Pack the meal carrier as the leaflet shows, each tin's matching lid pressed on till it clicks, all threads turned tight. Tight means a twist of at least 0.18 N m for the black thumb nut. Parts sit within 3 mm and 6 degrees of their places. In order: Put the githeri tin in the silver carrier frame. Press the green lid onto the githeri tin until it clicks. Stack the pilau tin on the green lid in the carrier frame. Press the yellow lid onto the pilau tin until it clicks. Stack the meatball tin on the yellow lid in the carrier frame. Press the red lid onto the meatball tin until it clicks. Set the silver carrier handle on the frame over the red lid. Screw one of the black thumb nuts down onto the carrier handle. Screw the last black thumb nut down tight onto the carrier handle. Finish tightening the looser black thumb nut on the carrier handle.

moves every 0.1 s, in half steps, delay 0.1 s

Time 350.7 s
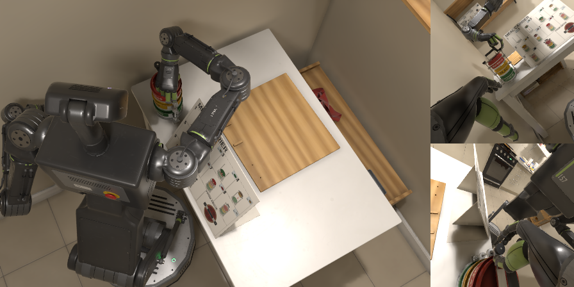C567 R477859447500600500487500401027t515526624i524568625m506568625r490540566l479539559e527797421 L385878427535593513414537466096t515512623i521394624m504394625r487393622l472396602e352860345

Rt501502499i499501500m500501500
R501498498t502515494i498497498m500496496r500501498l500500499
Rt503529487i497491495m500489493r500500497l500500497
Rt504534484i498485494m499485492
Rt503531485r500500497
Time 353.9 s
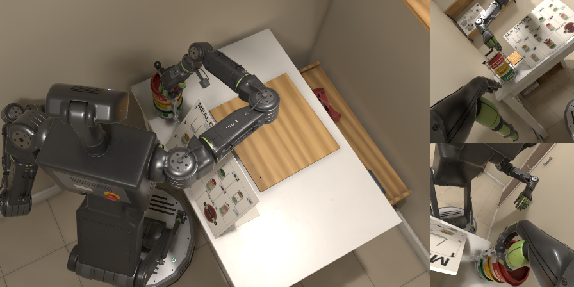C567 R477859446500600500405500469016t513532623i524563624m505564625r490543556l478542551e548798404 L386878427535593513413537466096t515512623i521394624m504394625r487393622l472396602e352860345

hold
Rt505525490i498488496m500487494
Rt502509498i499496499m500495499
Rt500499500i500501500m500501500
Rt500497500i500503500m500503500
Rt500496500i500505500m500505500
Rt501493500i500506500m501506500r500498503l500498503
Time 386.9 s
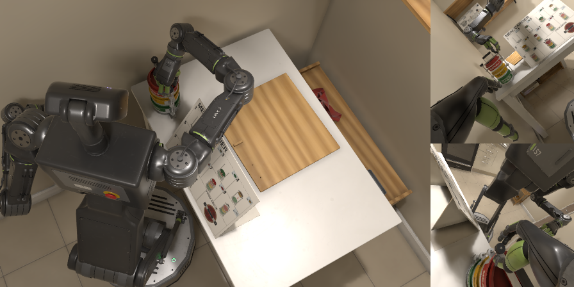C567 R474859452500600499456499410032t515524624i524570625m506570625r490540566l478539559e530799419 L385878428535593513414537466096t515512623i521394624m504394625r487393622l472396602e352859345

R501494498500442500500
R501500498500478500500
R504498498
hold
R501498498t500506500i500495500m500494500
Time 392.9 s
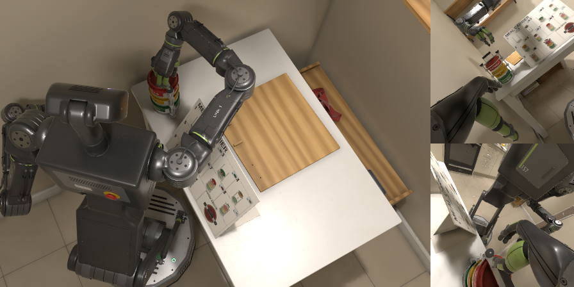C567 R474843452500600499450499414038t515520625i524573625m507574625r490540566l479539560e530792419 L385878427535593513414537466096t515512623i521394624m504394625r487393622l472396602e352860345

R476500544501524498500t500505499i500498499m500498499r500501500l501500500
R465502563503534500500t501513497i499493499m499493498r500501498l500501498
R461502573502538501500t499495501i500501501m500500501r500500501l500500501
R462502574500540500500
R461502573501540498500
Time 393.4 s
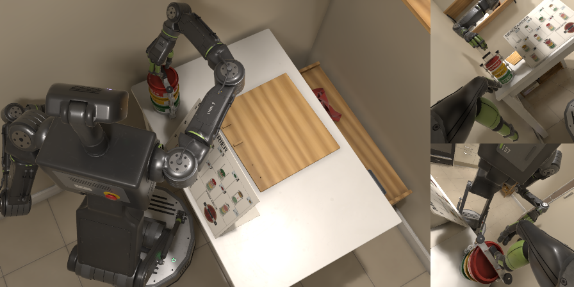C567 R467844465500600500431500428020t516532623i523567625m506567624r490541564l479539558e521792424 L385878427535593513413537467096t515512623i521394624m504394625r487393622l472396602e352861345

R463504569503538500500
R471512555503530500500
R479522539503522500500
R491522520503512500500e478506507
R498518506
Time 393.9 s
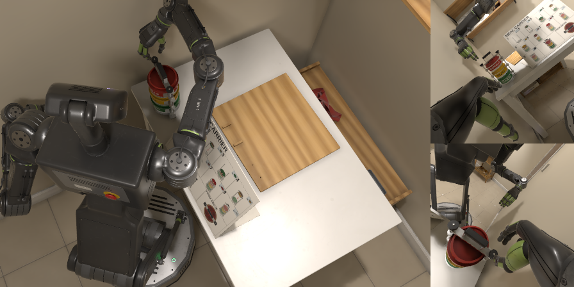C567 R458847482501600499412501452031t514524624i523569626m507569626r490541566l478539559e506795430 L385878428535593513414537466096t515512623i521394624m504394625r487393622l472396602e352861345

R501508498
R501504496
hold
hold
R502508497
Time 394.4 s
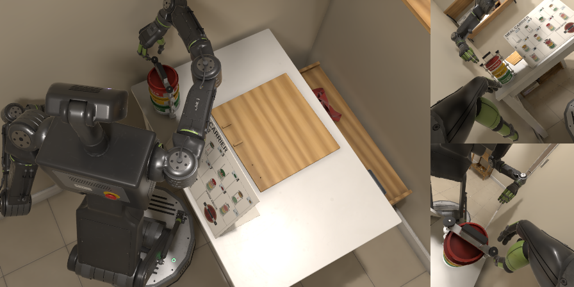C567 R458850483501600500412501453031t514524624i523569626m507569626r490541566l478539560e505796430 L385878427535593513414537466096t515512623i521394624m504394625r487393622l472396602e352860345

R505520496
R505532496
R502534497
R500526497
R501514498
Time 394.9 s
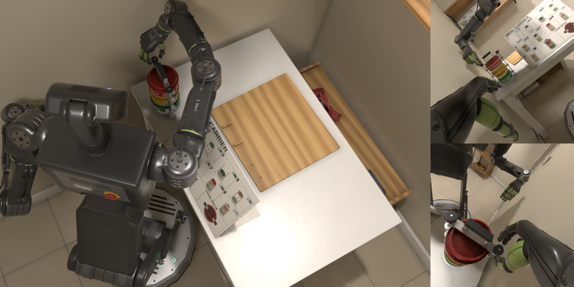C567 R458857483501600500412501453031t514524624i523569626m507569626r490541566l478539560e505799430 L385878427535593513414537466096t515512623i521394624m504394625r487393622l472396602e352860345

R501506498502502501500
hold
R502498497
hold
Rt501506500i500494500m500494500
R502498497499500502500
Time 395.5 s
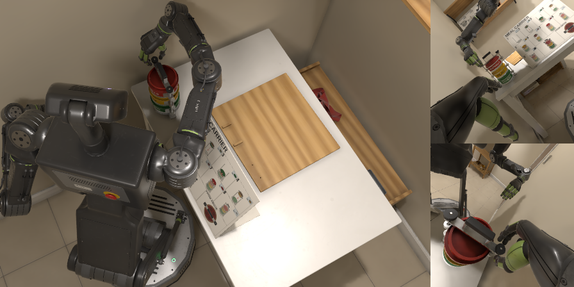C567 R458859483501600501411501454031t514524624i523569626m507569626r490541566l478539560e506801429 L385878427535593513414537467096t515512623i521394624m504394625r487393622l472396602e352860345

Ri500494500m500494500
Rt500505500i500495500m500499500
Rt500504499i500498499m500497498
Rt501508498i500497499m500495498r500500498l501501498
R501498498500506500500t501510497i499496498m499494497r500500497
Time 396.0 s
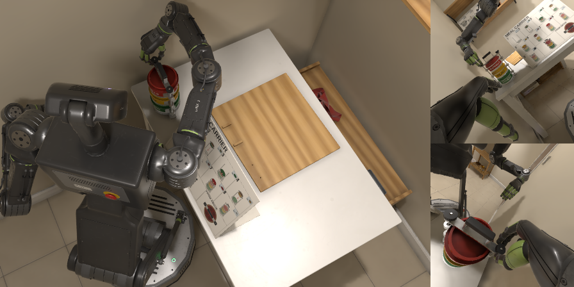C567 R458859483500600500411500454020t515529625i524563626m507565626r490541566l478539559e505801429 L385878427535593513414537466096t515512623i521394624m504394625r487393622l472396602e352860345

R501496498500536500500t501510497i499495499m499493498l501500497
R502496497500570500500r500500497l500500498e590484473
R502496497499588502500r500500497l500500498 Le500500500
R502498497499590502500t501511497i499494498m500493497l500500498
R501498498500586500500t501512497m500492497r499500497l501501498
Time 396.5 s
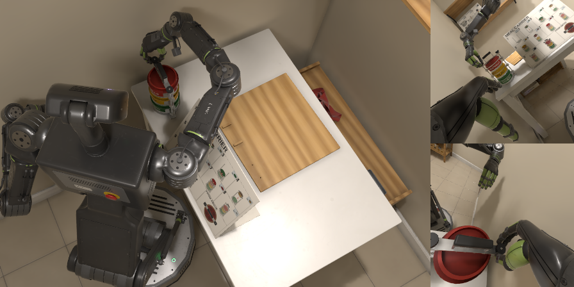C567 R458859483501600500400501503019t514530624i524562626m506565626r491540561l479540556e520798425 L385878427535593513414537467096t515512623i521394624m504394625r487393622l472396602e352861345

R498498499500580500500t502513497i499493498m500491497l500501498e531436480
R501496498500556500500r500501497l500501498
R502496497502526501500i499494498m500492497l500500498
Rt502509498i499496499m500493498r500501498l500501498
R501498498500500500500
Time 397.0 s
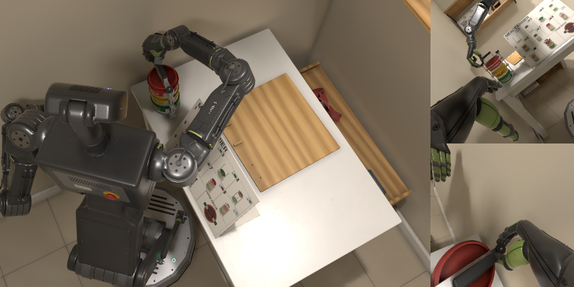C567 R458859483500600500414500550018t514530624i524562625m506564626r490541558l479541553e528786420 L385878427535593513414537466096t515512623i521394624m504394625r487393622l472396602e352860345

Rr499501499l500501499
R502498497t501509498m500494498
Rt500504499i500498499m500497499
Rt500499500i500501500m500501500r500499500
Rt500497500i500503500m500503500
Rt500495500i500505500m500504500
Rt500494500i500507500m500506500r500500503l501498502
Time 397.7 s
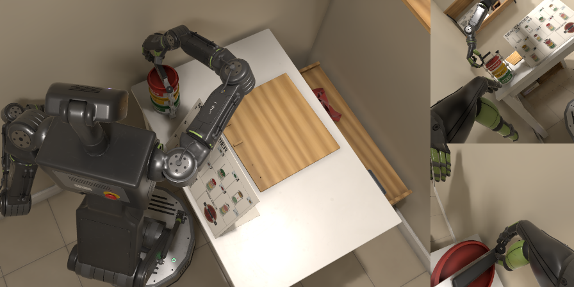C567 R458859483500600500413500550023t515528625i524564626m506567626r490541557l478542551e528786420 L385878427535593513414537467096t515512623i521394624m504394625r487393622l472396602e352860345

Rt500497500m500504499r500499504l500499503
Ri500503500m500501499l500499503
Rr500499506l500499502
R501498498500474500500l501498503
R501496498500436500500r500500504l501498503
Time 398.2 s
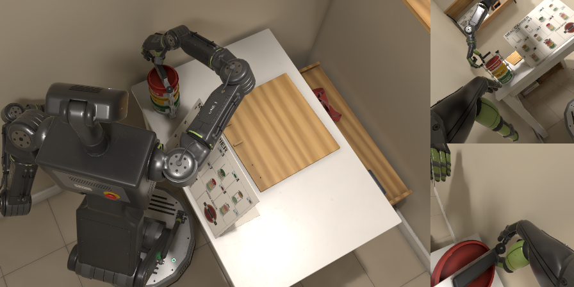C567 R458859483500600500412500548032t515524625i524570626m506570625r490540562l478540555e528786420 L385878427535593513414537466096t515512623i521394624m504394625r487393622l472396602e352860345

R504498498502416501500
R503498500502410501500r500501501l500500502
R501498498502410501500
R500498497500410500500r500500501
R500498497500436500500l500501501
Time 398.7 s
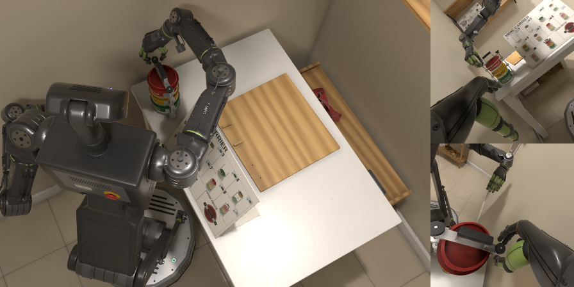C567 R459859483499600500404500473031t515524625i524570626m506570625r490540566l478538558e516801426 L385878428535593513413537466096t515512623i521394624m504394625r487393622l472396602e352860345

R498498496500472500500
R502498497501494498500
R505498496
hold
Rt500503500i500497500m500498500
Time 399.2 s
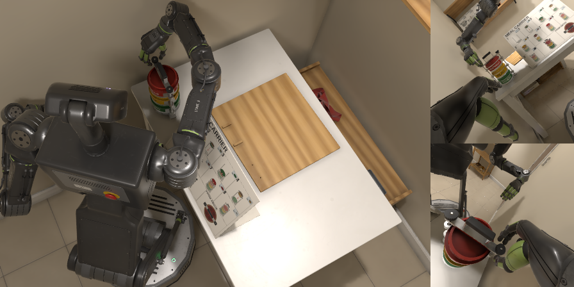C567 R459859483499600500412499453031t515524625i524570626m506570625r490540566l478539559e505802429 L385878427535593513413537467096t515512623i521394624m504394625r487393622l472396602e352860345

Rt500506500i500495500m500495500
Ri500495500
Rt500505500i500494500m500495500
Rt501500500i500495500m500495500
Rt501504499i500499499m500499499
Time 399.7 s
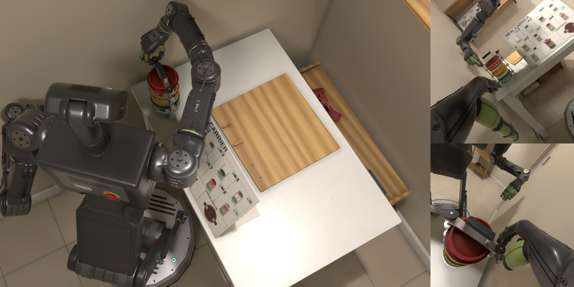C567 R458859483500600500411500453021t515528625i524564626m506565626r490540566l478539559e505802429 L385878428535593513414537466096t515512623i521394624m504394625r487393622l472396602e352860345

R501498498t501509498i499498499m500497499r500501498l501500499
Rt501514496i499497498m500496497r500500497l501500497
Ri499496499m500494498
Rt501510497r500500497
Ri500495499r500500497l501500498
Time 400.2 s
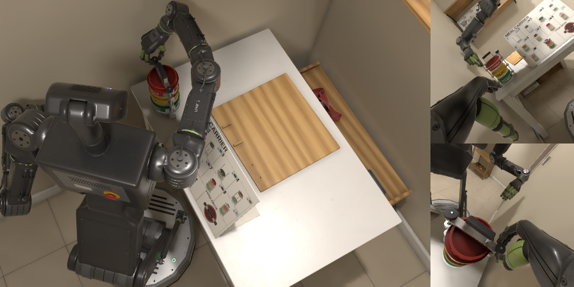C567 R459859483500600500411500454019t515530624i523563625m507565625r490540563l479539557e505802430 L385878428535593513414537466096t515512623i521394624m504394625r487393622l472396602e352860345

Rl501501498
R501498496500502500500r500500497l500501498
R502498497500526500500i499497499l500500498e539492491
R502498497500562500500
R502496497500584500500t501512497i499497499r500501497l500501498
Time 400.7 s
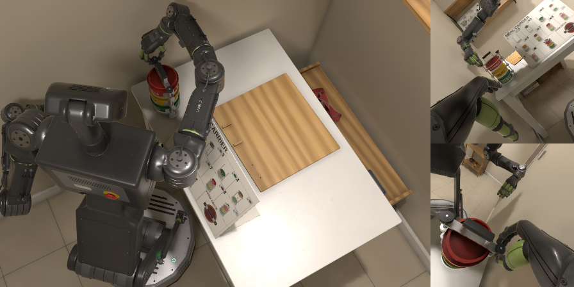C567 R458859483500600500406500466019t515530624i524562625m507564625r490540560l479540554e508801429 L385878428535593513414537466096t515512623i521394624m504394625r487393622l472396602e352860345

R502496497500592500500t501513497i499495499m499494498l500501498e590474463
R501498498500590500500t501514496m499493497
R500498500500586500500i499494498m499492497r500501499l500501499e542432476
R501498498502564501500
R501498498502532501500t502513496r499501499
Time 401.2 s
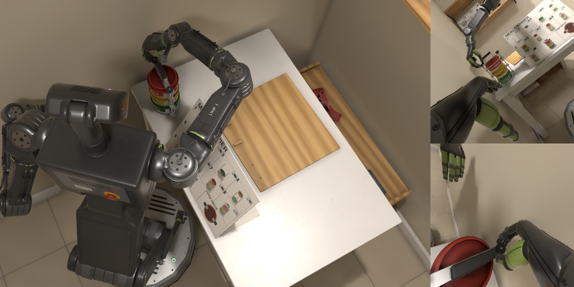C567 R458859483501600500410501543018t514531624i524562625m506565625r490541557l478541551e527792421 L385878427535593513413537467096t515512623i521394624m504394625r487393622l472396602e352861345

Rt502511497i499495499m500493498r499501499
Rt502509498i499497499m500494498
R503498500500500500500t501509498r500501499
Rt500505499i500498499m500497499
Rt499500500i500499500m500499500r500499500
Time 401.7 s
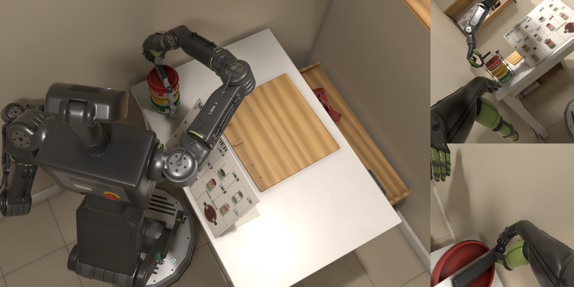C567 R458859483500600500413500550019t515530624i524563625m506565625r490543556l478542551e528787420 L385878427535593513414537466096t515512623i521394624m504394625r487393622l472396602e352860345

Rt500498500i500502500m500502500r500499500
Rt500496500i500504500m500504500
Rt500496500i500505500m500505500
Ri500503500m500503500
Rt500498500i500502500r500499502l500499501
Ri500501500r500499504l500500503
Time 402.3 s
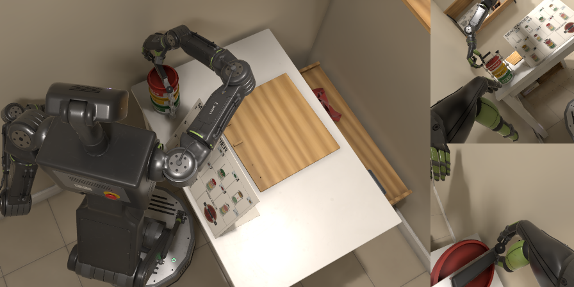C567 R458859483500600500413500550029t515525624i524568625m506570625r490542556l478542551e528787420 L385878428535593513414537466096t515512623i521394624m504394625r487393622l472396602e352860345

R500496497500480500500i500502500r500499507l500499504
R502496497500444500500
R502498497500418500500l501498505
R501498498502412501500r500500502
R500498497502410501500r500500502
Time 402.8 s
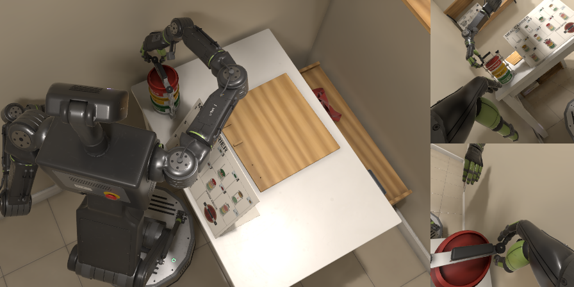C567 R459859483501600500400501509030t515524624i524570625m506570625r490540563l478540557e525796422 L385878427535593513413537466096t515512623i521394624m504394625r487393622l472396602e352860345

R500500497500408500500r500500502l500500502
R500498497500428500500r500500502
R500496497500464500500
R502498497
hold
